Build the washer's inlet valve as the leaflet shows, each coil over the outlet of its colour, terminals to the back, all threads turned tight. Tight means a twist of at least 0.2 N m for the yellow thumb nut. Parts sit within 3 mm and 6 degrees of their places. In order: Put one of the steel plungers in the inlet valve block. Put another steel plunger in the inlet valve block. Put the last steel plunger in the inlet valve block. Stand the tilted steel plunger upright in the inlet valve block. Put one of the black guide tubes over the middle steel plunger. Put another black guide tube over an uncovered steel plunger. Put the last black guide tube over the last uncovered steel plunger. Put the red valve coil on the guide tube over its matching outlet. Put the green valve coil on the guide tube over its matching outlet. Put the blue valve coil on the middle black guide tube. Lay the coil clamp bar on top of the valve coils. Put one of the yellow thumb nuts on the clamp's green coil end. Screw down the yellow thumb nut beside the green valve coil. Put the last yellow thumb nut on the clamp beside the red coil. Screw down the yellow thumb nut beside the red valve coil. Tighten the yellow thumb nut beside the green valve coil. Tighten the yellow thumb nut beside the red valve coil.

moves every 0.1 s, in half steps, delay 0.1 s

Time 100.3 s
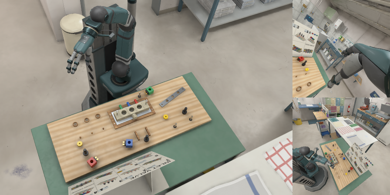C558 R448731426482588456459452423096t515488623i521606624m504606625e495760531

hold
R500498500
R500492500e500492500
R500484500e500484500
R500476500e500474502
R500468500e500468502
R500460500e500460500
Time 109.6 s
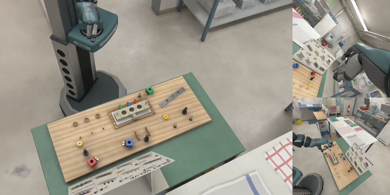C558 R467694422496590457532461414015t517526606i517568607m506544574e441679552

R567584461501480512500t500500501i500498500m500500501
R569584462501480512500t501502500m500500501
R570584464501480512500t500504499i500496500m500499500
R573584468501480512500t501512495i502488495m500500497
R573584469501480512500t500500501i500501501m499500500
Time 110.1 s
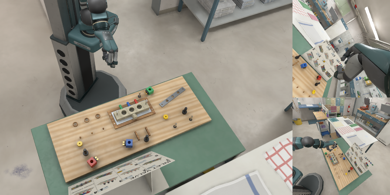C558 R484716412493590457551467421005t517532605i518560605m506543573e444679540

R574582471501480512500m500500501
R576582473499480513500t500494502m500500502
R578582474498480511500
R579582476500480510500t500499500
R579582478500480510500
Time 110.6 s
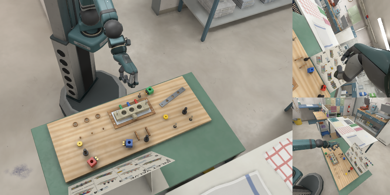C558 R503738404490589456568474432011t518529606i518565608m506543574e451681524

R580580480498480511500
R580580484498480511500
R581580488498480511500
R583580488498480511500
R584580490498480511500
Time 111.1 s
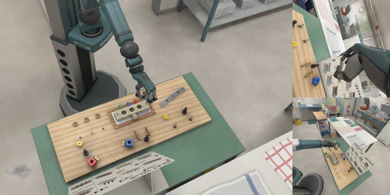C558 R523759400489588453581481445011t518528607i518565608m506543574e462688510

R584580492498480511500
R583578496496480509500
R585578497496480509500
R584576500498480509500
R584576502498482509500
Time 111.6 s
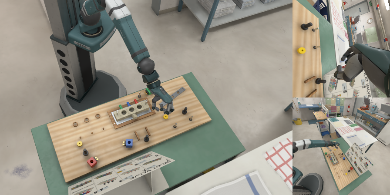C558 R545780398489586450591489461011t518528607i518565608m506543574e476700498

R585576504496480509500
R585576506496480509500
R573570506497484507500
R551562507499488504500
R528542506498494502500
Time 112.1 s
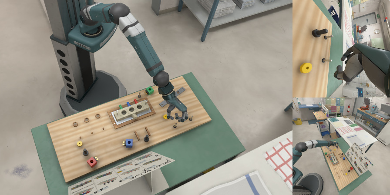C558 R564798398490584446597495474011t518528607i518565608m506543574e488715491

R513520503
hold
hold
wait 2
R498512498
R493526495
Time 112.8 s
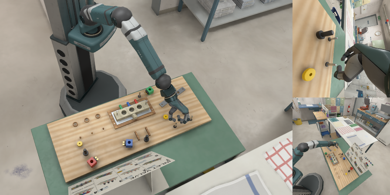C558 R565801399490584446597495476011t518528607i518565608m506543574e489717490

R495534495
R498532498
R500518500
R500506500
R500500500
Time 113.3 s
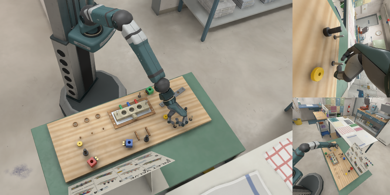C558 R564808398490583446597495475011t518528607i518565608m506543574e490720489

Rt500505500i500495500
hold
Ri501495500
Rt500502500i501495500
Ri501495500
Rt500502500i500495500
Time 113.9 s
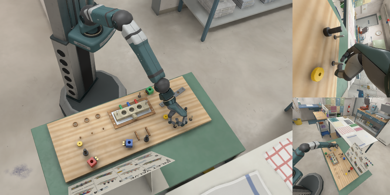C558 R564808398490583446597495475002t518534607i519559608m506543574e490720489

Rt500503500i500495500
Rt500503500i500495500
Rt500499499i500499499
Rt500501498i500498498m500500498
Rm500500497
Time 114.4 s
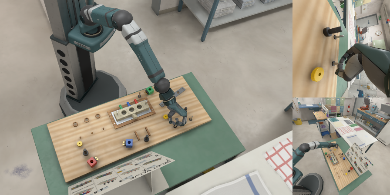C558 R564808398490583446597495475000t517534607i519554608m506543574e490720489

Rt501503499i501497499m500500497
Rm500500497
Rm500500497
Rt500503499i500497498m500500497
R498498500500500500500m500500497
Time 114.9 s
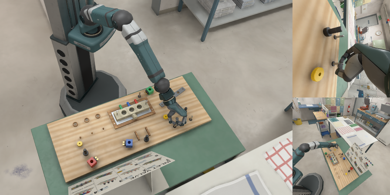C558 R564808398490583446597495475000t518535606i519554608m506543569e490720489

R484484502500502500500
R464470506500504500500
R437468510500506500500
R413476515500508500500
R402482520500510500500
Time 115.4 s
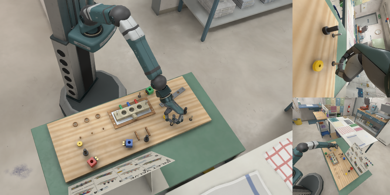C558 R555803400488583446596495472000t518535606i519553608m506543567e484710492

R401484524502512500500
R401484526502512502500
R402484528500510502500
R402482530500510502500
R403482532500512500500
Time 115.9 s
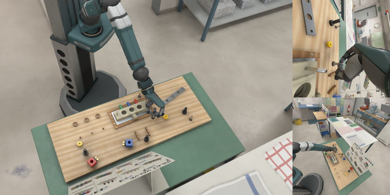C558 R530798407484583447593495463000t518535606i519553608m506543567e471697500

R405484535502512500500
R410486536502512502500
R431496530500508502500
R451508521500506502500
R475510508
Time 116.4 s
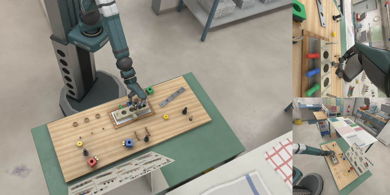C558 R509796416479583449589495455000t518535606i519553608m506543567e462689508

hold
hold
hold
R500508500500502498500
R500514500
R500518500500502498500
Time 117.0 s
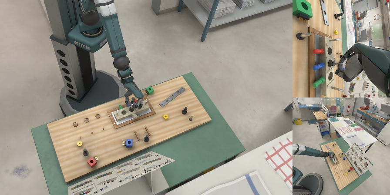C558 R507798417479584450588495454000t518535606i519553608m506543567e462690507

R500516498
R500520500
R500522500
R500522500
R500516500i500498499
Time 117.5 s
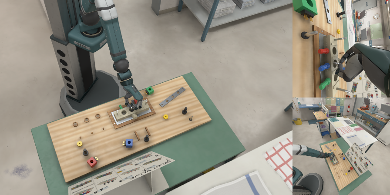C558 R507803416479584450588494453000t518535606i519553608m506543567e464692504

hold
Rm500500501
R500500500
hold
Rt500502499
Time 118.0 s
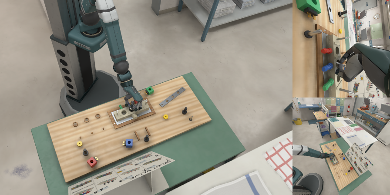C558 R507804416479584450588494453000t518535606i519554608m506543568e464692503

Rt500501500i500499500
Rt500499500i500501500
Rt500496500i500503500
Rt500494500i499506500
Rt500494501i499510500m500500502
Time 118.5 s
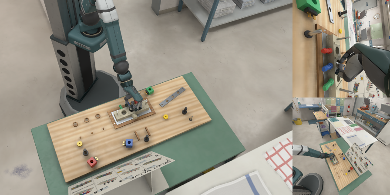C558 R507805416479584450588494453001t518533606i519555608m506543568e464692503

Rt500497500m500500505
Rm500500505
R500496502t500499500i500503500m500500504
R503472505
R508450517502498500500
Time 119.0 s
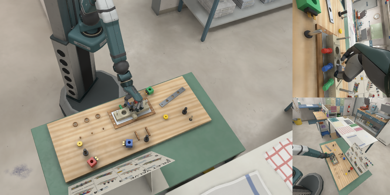C558 R507804417479584450588494453010t518529606i518565608m506543573e463691505

R523452548504494499500
R536470578508490498500
R540486598510488498500
R537496600510488498500
R526516578508492498500
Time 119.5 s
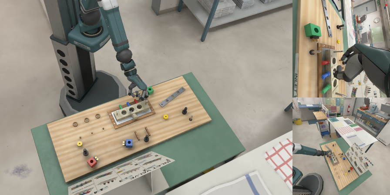C558 R514795433484587453591495460011t518528607i518566608m506543574e460685518

R517534548506494499500
R509530521
R504514507
hold
hold
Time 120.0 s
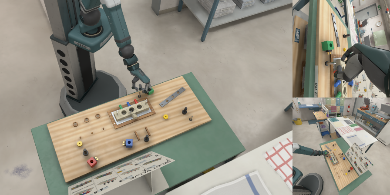C558 R517800442486588455593496463011t518528607i518566608m506543574e462685518

R502500500
hold
hold
R502500500
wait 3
R498516500
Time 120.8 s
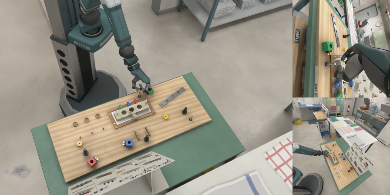C558 R517800442486588455593496463011t518528607i518566608m506543574e462685518

R498530502
R498538500
R500534500
R500522500
hold
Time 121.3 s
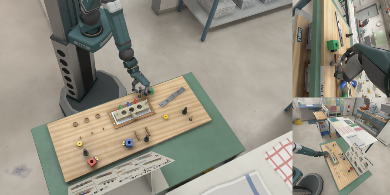C558 R517808443486588455593496463011t518528607i518566608m506543574e466688513

hold
Rt500505500i500495500
R500500500
Ri500495500
Ri501495500
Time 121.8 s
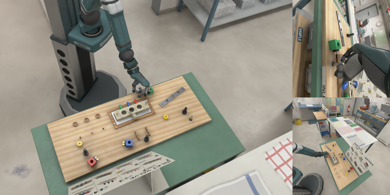C558 R517808443486588455593496463005t518533607i518561608m507543574e466688513

Rt500501500i501495500
Rt500502500i501494500
Rt500503500i500494500
Rt500503500i500495500
Rt500499499i500499499
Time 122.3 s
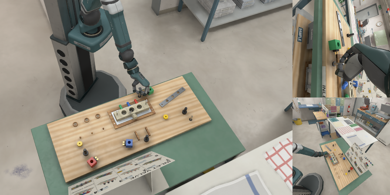C558 R517808443486588455593496463000t518535607i519554609m507543574e466688513

Rt500501498i500498497m500500498
Rm500500497
Rt501503499i501497499m500500497
Rm500500497
Rm500500497
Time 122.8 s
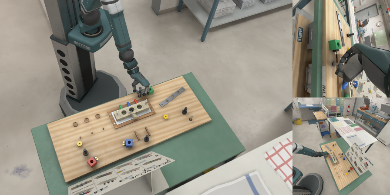C558 R517808443486588455593496463000t518535606i519553608m507543570e466688513

Rt500503499i500497499m500500497
R500496500m500500497
R500476500
R497454497
R490444484500504500500
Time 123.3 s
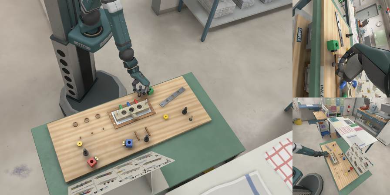C558 R517803442486588455593496463000t518535606i519553608m507543566e464686516

R482446467500508500500
R471460443500512500500
R460474423500516500500
R450486415500520500500
R445490416500520500500
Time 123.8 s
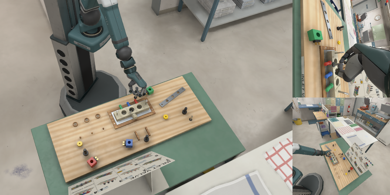C558 R509794427481588457588496452000t518535606i519553608m507543566e459686515

R442492421500518500500
R443496427500516500500
R455514446500512500500
R473528469498506500500
R487524488498502500500
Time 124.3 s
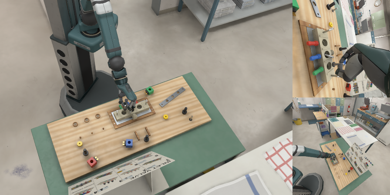C558 R497796412476588460581496442000t517535606i519553608m507543566e459689507

hold
R498500498
hold
hold
R502508502498500498500
R502516502495500497500
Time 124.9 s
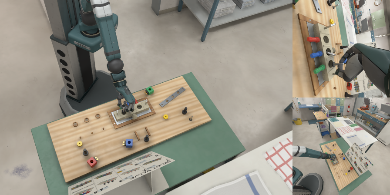C558 R497797411475588460581496441000t517535606i519553608m507543566e459690505

R502524502495500497500
R500526500
R500526500498500498500
R500522500
R500514502
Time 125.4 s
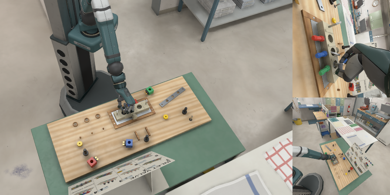C558 R497803411477587457581492441000t517535606i519553608m507543566e461692502

hold
R500500500
hold
hold
hold
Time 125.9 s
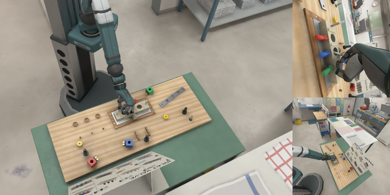C558 R497805411477587457581492441000t517535606i519553608m507543566e461692501

Rt500502499i500499499
Rt500500499i500499500
Rt500498500i500502500
Rt500495501i499504500
Rt500491500i499512499m500500502
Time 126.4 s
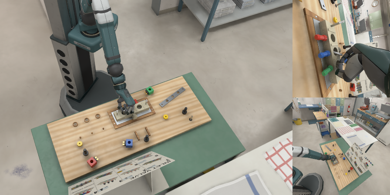C558 R497805411477587457581492441002t517532606i519555608m507543566e461692501

Rt500494500m500501503
Rt500499500i499506500m500500505
Rt500502500m500500505
R502486500m500500504
R502462500t500501500
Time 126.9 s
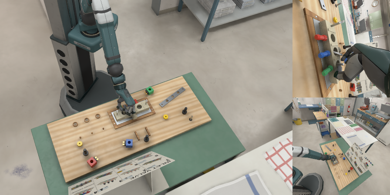C558 R497804411477587457581492441011t517528606i517565608m507543573e461692502

R515446495500498500500t500499500i500501500
R538446487500492502500t500499500m499500501
R566462481498488502500
R589484478498484502500m500500501
R604500479498482502500
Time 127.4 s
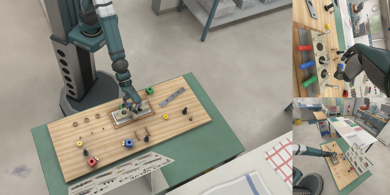C558 R509793408479587454585493448012t517528606i517566608m506544574e463691504

R611506482498482502500
R610506486496482501500
R610504490496482501500
R612504496496482501500
R613506500497482503500
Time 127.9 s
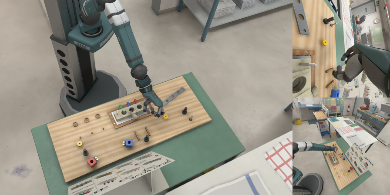C558 R537794404485585450592494462012t517528606i517566608m506544574e475700498

R611506504497482503500
R610506506498482500500
R611506510498484500500
R610504515496484501500
R611504519496482501500
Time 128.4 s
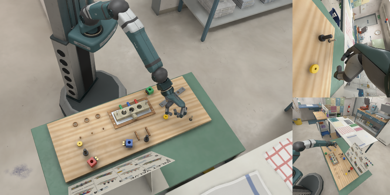C558 R566796405492584447597495477012t517528606i517566608m506544574e488712494

R608504523496484501500
R591510521498486500500
R565520516498490500500
R539522512
R518512506500498498500
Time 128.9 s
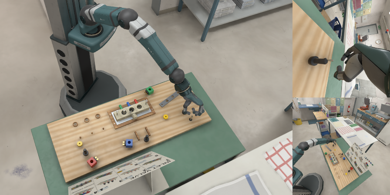C558 R586799409496583445599496488012t517528606i517566608m506544574e498723494

hold
hold
hold
R498518502
R499534504
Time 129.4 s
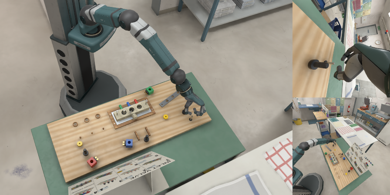C558 R587801409497583444599495488012t517528606i517566608m506544574e498724494

R498542502
R498536502
R498522500
R500508500
hold
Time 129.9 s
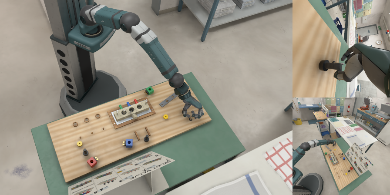C558 R586808410497583444599495488012t517528606i517566608m506544574e499726493

Rt500505500i500495500
hold
Ri501495500
Ri501494500
Rt500501500i501494500
Rt500502500i500494500
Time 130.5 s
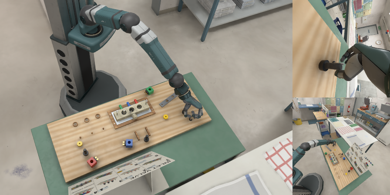C558 R586808410497583444599495488003t517533606i518558608m506544574e499726493

Rt500503500i500494499
Rt500503500
Rt500500499i500499499
Rt501501498i501498498m500500498
Rm500500497
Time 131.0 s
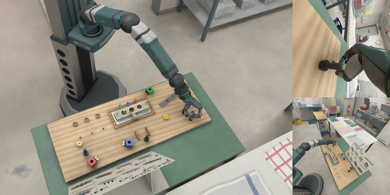C558 R586808410497583444599495488000t517534607i519554608m507544574e499726493

Rt501503499i501497499m500500497
Ri500497499m500500497
Rm500500497
Rt500503499m500500497
R498496500i501497499m500500497
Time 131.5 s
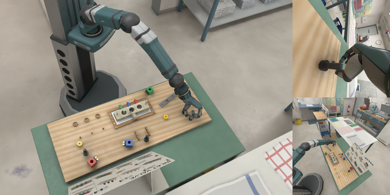C558 R586808410497583444599495488000t518535606i519553608m507544569e499726493

R490478500
R477460499500502500500
R447460500500506500500
R418476500500508500500
R400486502500510500500
